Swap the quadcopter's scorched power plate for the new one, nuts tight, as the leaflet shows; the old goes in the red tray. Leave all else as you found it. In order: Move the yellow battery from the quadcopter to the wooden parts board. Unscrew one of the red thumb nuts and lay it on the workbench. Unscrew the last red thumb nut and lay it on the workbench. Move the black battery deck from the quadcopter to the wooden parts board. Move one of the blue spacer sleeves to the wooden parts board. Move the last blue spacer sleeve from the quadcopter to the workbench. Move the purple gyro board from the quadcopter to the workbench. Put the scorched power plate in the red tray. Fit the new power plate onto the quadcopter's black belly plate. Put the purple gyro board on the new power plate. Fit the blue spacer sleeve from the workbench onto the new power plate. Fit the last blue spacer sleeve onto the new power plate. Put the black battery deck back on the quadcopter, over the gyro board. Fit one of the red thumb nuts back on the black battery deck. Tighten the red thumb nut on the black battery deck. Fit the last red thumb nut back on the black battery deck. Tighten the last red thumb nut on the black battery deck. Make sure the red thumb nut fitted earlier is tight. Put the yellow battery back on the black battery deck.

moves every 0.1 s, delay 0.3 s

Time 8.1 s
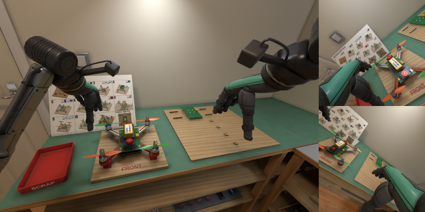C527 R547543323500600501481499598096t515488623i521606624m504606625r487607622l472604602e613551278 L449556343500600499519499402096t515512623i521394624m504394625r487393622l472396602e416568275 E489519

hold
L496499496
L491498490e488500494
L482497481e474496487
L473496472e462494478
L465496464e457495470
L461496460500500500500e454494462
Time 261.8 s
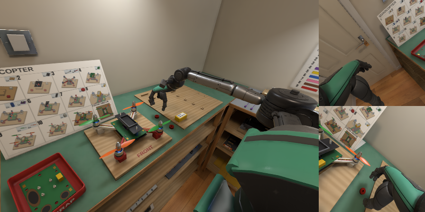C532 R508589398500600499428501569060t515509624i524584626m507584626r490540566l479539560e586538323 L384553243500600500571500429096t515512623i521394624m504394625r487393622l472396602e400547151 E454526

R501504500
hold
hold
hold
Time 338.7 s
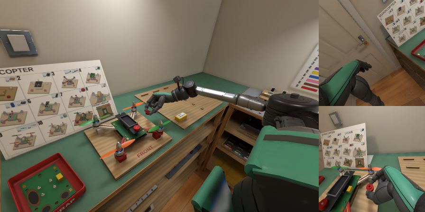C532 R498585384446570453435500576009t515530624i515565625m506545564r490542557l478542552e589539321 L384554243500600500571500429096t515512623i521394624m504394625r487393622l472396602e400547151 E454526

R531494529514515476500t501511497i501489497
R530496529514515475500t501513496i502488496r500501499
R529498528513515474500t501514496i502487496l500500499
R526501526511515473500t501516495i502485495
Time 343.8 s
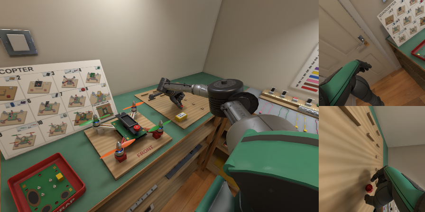C532 R544600427563577491513500599025t514519624i515575625m506543574r490540566l479539560e555539338 L384553243500600500570500429096t515512623i521394624m504394625r487393622l472396602e400547151 E454526

R506494499504500532500
R506496499504500532500
R506498499504500532500
R506500499504500532500
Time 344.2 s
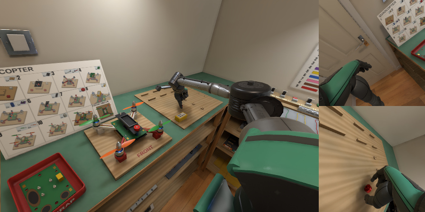C532 R545599427533594496513500599025t514519624i515575625m506543574r490540566l479539560e570538333 L384553243500600500570500429096t515512623i521394624m504394625r487393622l472396602e400547151 E454526

R507502499504500532500
R506504499504500531500
R506506499503500529500
R506507499503500527500
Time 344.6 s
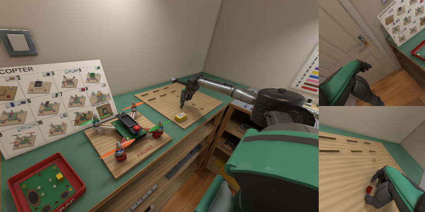C532 R545598427488599502513500599025t514519624i515575625m506543574r490540566l479539560e584539325 L384553243500600500570500429096t515512623i521394624m504394625r487393622l472396602e400547151 E454526

R505506500503501524500
R505506501503501519500
R503504500502501513500
R502502500501501508500
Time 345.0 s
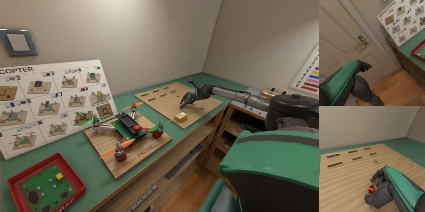C532 R546600427448585506512500599025t514519624i515575625m506543574r490540566l479539560e590539320 L384553243500600500571500429096t515512623i521394624m504394625r487393622l472396602e400547151 E454526

R501501500501500504500
R500500500501500502500
R500500500500500501500
hold
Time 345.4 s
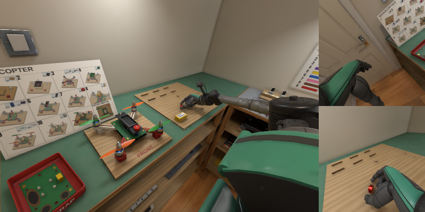C532 R546601427432572509514500599025t514519624i515575625m506543574r490540566l479539560e590540319 L384553243500600500571500429096t515512623i521394624m504394625r487393622l472396602e400547151 E454526

hold
hold
hold
hold
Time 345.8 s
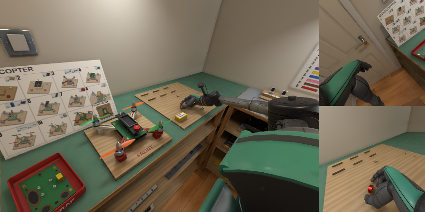C532 R546601427430571510513500599025t514519624i515575625m506543574r490540566l479539560e590540320 L384553243500600500571500429096t515512623i521394624m504394625r487393622l472396602e400547151 E454526

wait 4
Re500497501
hold
hold
hold
Re501501500
Re501500500
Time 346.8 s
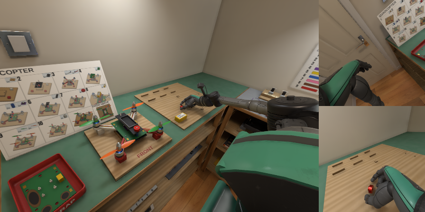C532 R546602427430571510513500599025t514519624i515575625m506543574r490540566l479539560e590540320 L383554243500600500571500429096t515512623i521394624m504394625r487393622l472396602e400547151 E454526

Re500500500
R501500499500498500500e498500501
R503501499500494500500e495500505
R502499500500492500500 Le499502501
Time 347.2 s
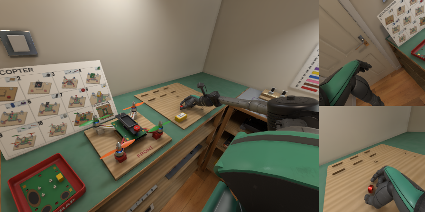C532 R546602427430571510513500599025t514519624i515575625m506543574r490540566l479539560e590540320 L383554243500600500571500429096t515512623i521394624m504394625r487393622l472396602e400547151 E454526

R501499500500491500500
R503500500500493500500
R503499500
hold
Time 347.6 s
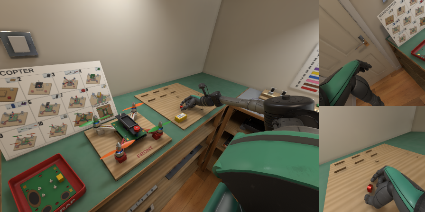C532 R547602427430571505506500600025t514519624i515575625m506543574r490540566l479539560e588541322 L383554243499600500571500429096t515512623i521394624m504394625r487393622l472396602e400547151 E454526

hold
hold
hold
R500500500500500500500t501504500i500496500
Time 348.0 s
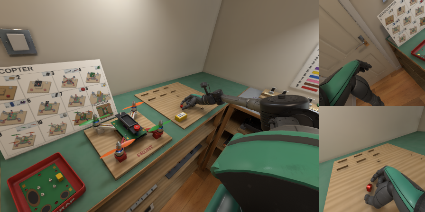C532 R548601426430572500500500600025t514519624i515575625m506543574r490540566l479539560e587541322 L384553243500600500570500429096t515512623i521394624m504394625r487393622l472396602e400547151 E454526

Rt501510500i500490500
Rt500511500i500488500
Rt500510500i501488500
Rt500505500i501494500
Rt500500499i500497499
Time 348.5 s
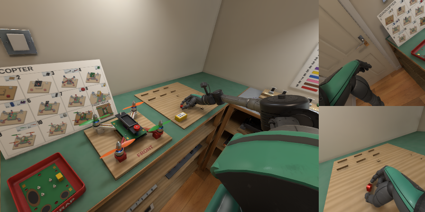C532 R548601426430572500500500600016t515525624i515569626m506543574r490540566l479539560e587541322 L384553243500600500570500429096t515512623i521394624m504394625r487393622l472396602e400547151 E454526

Rt501507498i501491497m500500498r500500498l500500498
Rt501514496i502485495m500500497r500500497l500500497
R500499500t502517495i503484494m500500497r500500497l501500497
R500496500t502518495i503484495m500500497r500500497l501501497
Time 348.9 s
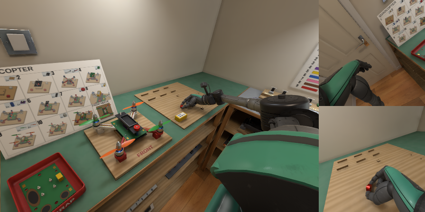C532 R548601426430572500501500600011t515528624i515563626m506544574r490540566l479539560e587541322 L384553243500600500571500429096t515512623i521394624m504394625r487393622l472396602e400547151 E454526

R500493500500500499500m500500497r500500497
R500490500t502513497i501488497m500500497r500500497l500500498
R500490500t502507498i500493498m500500497r500500497l500500498
Rm500500497l500500498
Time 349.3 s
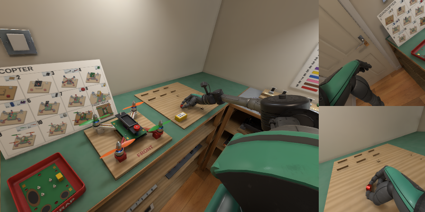C532 R548600426430572500500500600008t515529624i517562625m506544570r490540562l479540556e587541322 L384553243500600500571500429096t515512623i521394624m504394625r487393622l472396602e400547151 E454526

R500498500t500503500i500497499m500500497r500501498l500501498
Rt499503500i500496499m500500497r500501498l500501498
Rt499496502i499505502m500500509r500500508l500499507
Rt499496501i499505502m500500509r500499508l500499507
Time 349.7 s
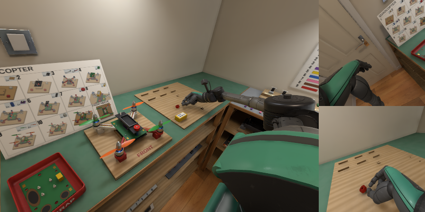C532 R548597426431572500500500600000t516537622i517554623m507544566r490540559l479540553e588540322 L384553243500600500571500429096t515512623i521394624m504394625r487393622l472396602e400547151 E454526

Rt499496502i499506502r500500506l500499505
R497498501r500500502l500500502
R493496501
R488495500
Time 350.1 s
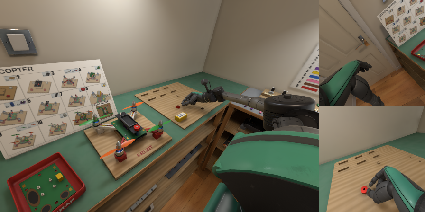C532 R548597426431572500500500600001t515535624i516557625m507544573r490540565l479539559e588540321 L384553243500600500571500429096t515512623i521394624m504394625r487393622l472396602e400547151 E454526

R486495498
R484497497
R484500496
R486504496
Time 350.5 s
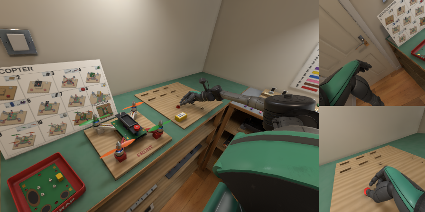C532 R545596426431572500500500600003t515534625i516559625m507544574r490540566l478539560e588540322 L384553243500600500571500429096t515512623i521394624m504394625r487393622l472396602e400547151 E454526

R489506498
R493507499
R498507499
R502505500
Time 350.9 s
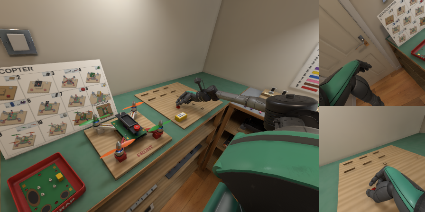C532 R538596425431572500501500600003t515534625i516559625m507544574r490540566l478539560e589540321 L384553243500600500571500429096t515512623i521394624m504394625r487393622l472396602e400547151 E454526

R505502501
R506501501
R506500501
R505500501
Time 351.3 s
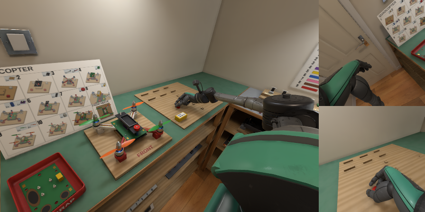C532 R538599425431572500500500600003t515534625i516559625m507544574r490540566l478539560e588540322 L384553243500600500570500429096t515512623i521394624m504394625r487393622l472396602e400547151 E454526

R506499501
R506500501
R506500501
R505500501
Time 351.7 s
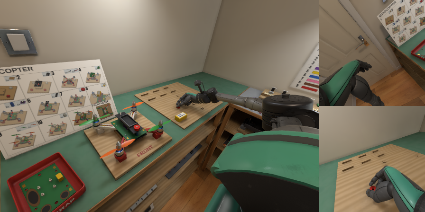C532 R540599426431572500500500600003t515534625i516559625m507544574r490540566l478539560e588540322 L384553243500600500571500429096t515512623i521394624m504394625r487393622l472396602e400547151 E454526

R506499501
R506497501
R505495501
R505493501
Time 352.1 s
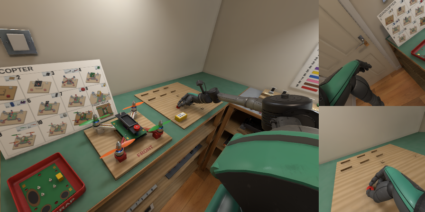C532 R543599426431572500500500600003t515534625i516559625m507544574r490540566l478539560e587540322 L384553243500600500571500429096t515512623i521394624m504394625r487393622l472396602e400547151 E454526

R505491501
R504491501
R503492500
R502495500
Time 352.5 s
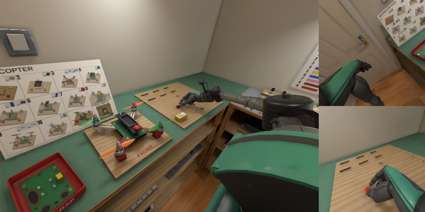C532 R545597426431572500500500600003t515534625i516559625m507544574r490540566l478539560e588540322 L384553243500600500571500429096t515512623i521394624m504394625r487393622l472396602e400547151 E454526

hold
hold
hold
Rt500499500i500503501m500500501
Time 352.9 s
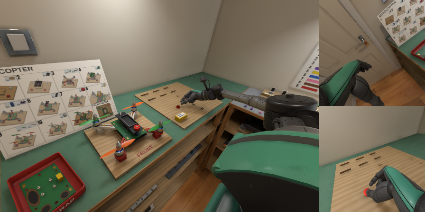C532 R546594427431572500501500600003t515534625i516559625m507544574r490540566l478539560e589540321 L384553243500600500571500429096t515512623i521394624m504394625r487393622l472396602e400547151 E454526

Rt500490501i499513502m499498510
Rt500475502i502527503m498511533
Rt500461500i504534500m497537547
Rt501467498i505526498m500555538
Rt501479497i506520496m502550518
Rt500490498i505512497m502528503
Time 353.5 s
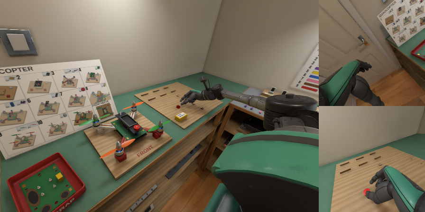C532 R546594427431572500500500600019t515524626i515573628m506543588r490540566l478539560e588540321 L384553243500600500571500429096t515512623i521394624m504394625r487393622l472396602e400547151 E454526

Rm501513499
hold
R499496500t500506501i500493501m500494500
R499490500501498498500t500512501i500488501m500488500
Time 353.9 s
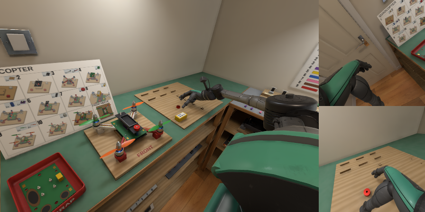C532 R546594427431572500500500600096t515490624i523604625m506601626r490540566l478539560e588540321 L384553243500600500571500429096t515512623i521394624m504394625r487393622l472396602e400547151 E454526

R498488500502494494500t500515501i500488500m500488500
R497491500504490490500t500512500i500489500m500488500
R494495500506485486500t500512500i500488500m500488500
R494498500507482482500t500513500i500487500m500488500
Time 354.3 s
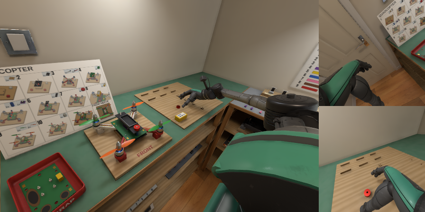C532 R546593427432573500499499600089t515495624i524598626m506599625r490540566l478539560e589540321 L384553243500600500571500429096t515512623i521394624m504394625r487393622l472396602e400547151 E454526

R493500499508480480500t500513500i500489500m500488500
R493501499508479479500t500511500i500488500m500488500
R493501499508479479500t500508500i500495500m500495500
R492501499508480479500t500502500i500495500m500495500
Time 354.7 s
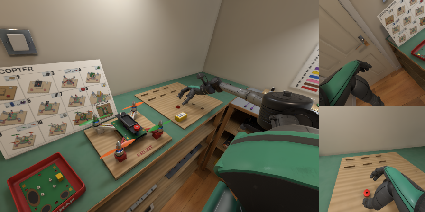C532 R544591427448585494479494598057t515511625i524582625m506584625r490540566l478539560e585539324 L384553243500600500571500429096t515512623i521394624m504394625r487393622l472396602e400547151 E454526

R493501499507481481500t500503500m500497500
R494501498506483483500t500508498i499494499m500494498r500500499l500500499
R496501498505487487500t500501500i500499500m500498500r500501500l501500500
R497500499504491492500t500499500
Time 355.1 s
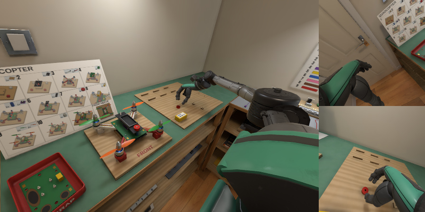C532 R543592426479597494449494586036t515522625i524573625m506574625r490540566l478539560e580539327 L384553243500600500571500429096t515512623i521394624m504394625r487393622l472396602e400547151 E454526

R498500499502495495500
hold
R500500500500499499500
R500500500
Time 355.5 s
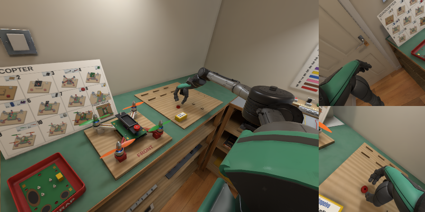C532 R542592426499600499432500574030t515524624i523570625m506570625r490540566l479539560e578538329 L384553243500600500571500429096t515512623i521394624m504394625r487393622l472396602e400547151 E454526

hold
hold
hold
hold
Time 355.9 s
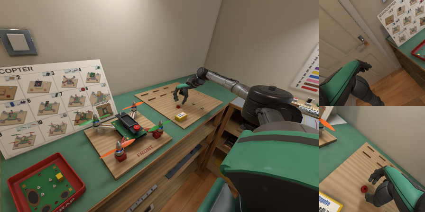C532 R541592426501600500431501572032t515523624i524570625m506570625r490541566l479539560e578538329 L384553243500600500570500429096t515512623i521394624m504394625r487393622l472396602e400547151 E454526

R500504500501499500500
R500510499
R500516499
R501519499500500501500
R500516500
R500510500
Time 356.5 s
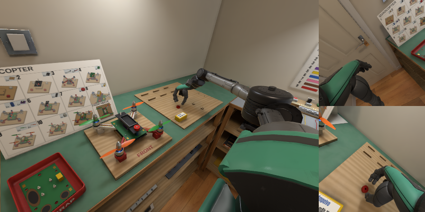C532 R541594426501600500430501572032t515523624i524570625m506570625r490541566l479539560e578539329 L384553243500600500571500429096t515512623i521394624m504394625r487393622l472396602e400547151 E454526

R500504500
R500501500
R500500500
hold
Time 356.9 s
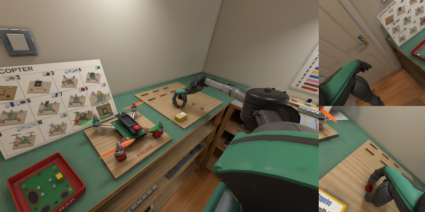C532 R541601426500600500430500572032t515523624i524570625m506570625r490541566l479539560e577540329 L384553243500600500570500429096t515512623i521394624m504394625r487393622l472396602e400547151 E454526

hold
Rt500505500i500494500m500495500
Rt500511500i500489500
Ri500494500m500495500
Rt500504500i500495500m500495500
Rt500498500i500499500m500495500
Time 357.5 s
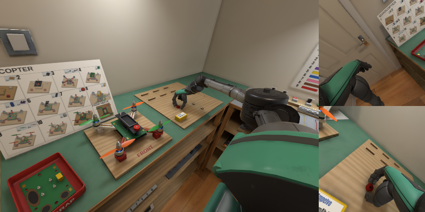C532 R541601426500600500430500572030t515524624i524569626m506569626r490541566l479539560e577540329 L384553243500600500571500429096t515512623i521394624m504394625r487393622l472396602e400547151 E454526

Rt501508498i499493498m500497498r500500499l500500499
Rt502517495i498490497m500495497r500500497l500500497
Rm500497497
R500498500t502517495m500496498r500500497l501500497
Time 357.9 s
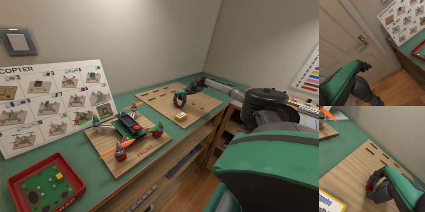C532 R541601426500600501430500572019t515529625i524563626m506563626r490541566l479539560e577540329 L384553243500600500571500429096t515512623i521394624m504394625r487393622l472396602e400547151 E454526

R500494500i499490497r499500497l501500497
R500488500m500495499
R500482500r500500497l500500498
R500484499t503515495r500501497l500500498
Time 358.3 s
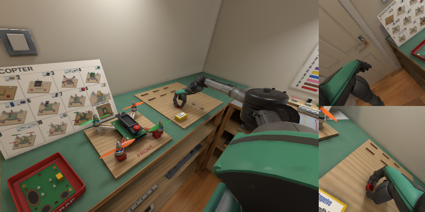C532 R541601426501600500430500572016t514531624i524563626m506562624r491541563l479539557e577540329 L384553243500600500571500429096t515512623i521394624m504394625r487393622l472396602e400547151 E454526

hold
R500498500r500501497l500501498
hold
hold
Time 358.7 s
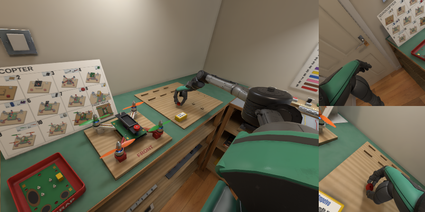C532 R541595426500600501430500572016t514532624i525563626m506563625r490541559l479539554e578539329 L384553243500600500571500429096t515512623i521394624m504394625r487393622l472396602e400547151 E454526

R495498496500496500500r499501499l500501499
R489495492500491500500
R481491486500485500500
R474488480500480500500
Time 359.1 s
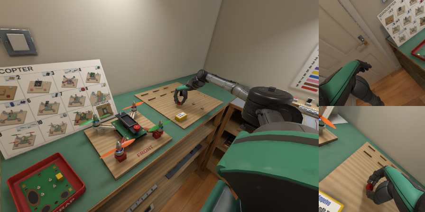C532 R541595426500600500430500572016t514532624i525563626m506563625r490541557l479540552e578539329 L384553243500600500570500429096t515512623i521394624m504394625r487393622l472396602e400547151 E454526

R467485475499475500500
R464484472499471500500t504517495i497488496m500494497r500501499l500501500
R461483471499469501500t504519494i497487496m500493497
R460482471499469501500t504521493i497486495m500492497
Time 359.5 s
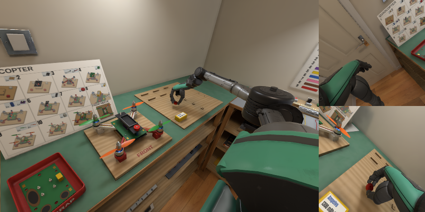C532 R534592420501600501417500556016t514532624i525563626m506563625r490542556l478541551e578539329 L384553243500600500571500429096t515512623i521394624m504394625r487393622l472396602e400547151 E454526

R460482470499469500500
R460483470499469500500
R460484470499469501500m499493497e476494510
R461485470499469501500
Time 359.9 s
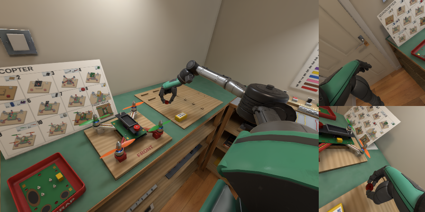C532 R518585408500600501401500516016t515532624i524563626m506562625r490543556l478542551e574538331 L384553243500600500571500429096t515512623i521394624m504394625r487393622l472396602e400547151 E454526

R461487471499470500500
R460490471499470500500
R460491471499469500500
R461492470499469500500
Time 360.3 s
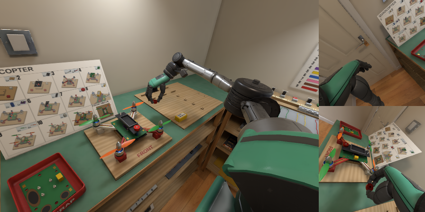C532 R501578396500600501404500471016t515532624i524563626m506562625r490543556l478542551e565536335 L384553243500600500571500429096t515512623i521394624m504394625r487393622l472396602e400547151 E454526

R461494470500470500500e460495505
R462495471500471500500e458494503
R466497474499473500500e460496499
R471500478499477500500
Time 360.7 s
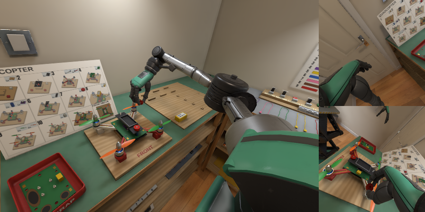C532 R485574384500600500427500432015t515532624i524563626m506562625r490543556l478542551e550536338 L384553243500600500571500429096t515512623i521394624m504394625r487393622l472396602e400547151 E454526

R481504486500485500500
R491507493500493500500
R498506497
R499504499500499500500
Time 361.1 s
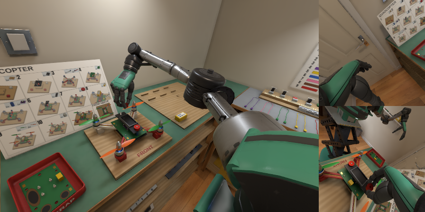C532 R470573373500600500458500409015t515532624i524563626m506562625r490543556l478542551e534534339 L384553243500600500571500429096t515512623i521394624m504394625r487393622l472396602e400547151 E454526

hold
hold
R500500499
hold
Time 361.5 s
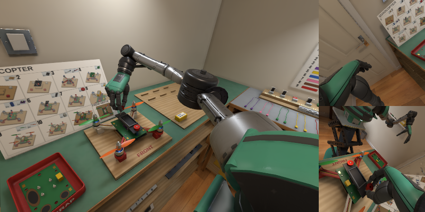C532 R467575371500600500465500406015t515532624i524563626m506562625r490543556l478542551e531535338 L384553243500600500570500429096t515512623i521394624m504394625r487393622l472396602e400547151 E454526

hold
hold
R500501501
R500502502500500501500
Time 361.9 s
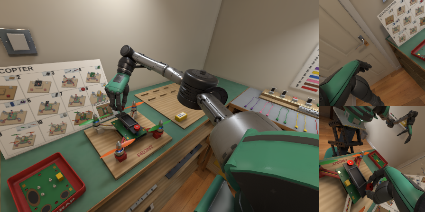C532 R467576370500600500465500406015t515532624i524563626m506562625r490543556l478542551e531535338 L384553243500600500570500429096t515512623i521394624m504394625r487393622l472396602e400547151 E454526

R500503502
R499504501
R498504500
R498504499
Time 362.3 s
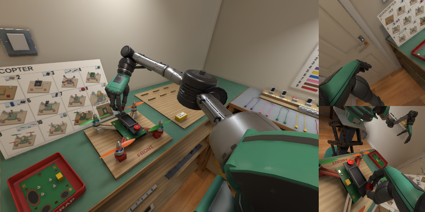C532 R467576371500600500465500406015t515532624i524563626m506562625r490543556l478542551e531535338 L384553243500600500571500429096t515512623i521394624m504394625r487393622l472396602e400547151 E454526

R498504499
R498504499
R499503499i497485495m500494498
R500503500
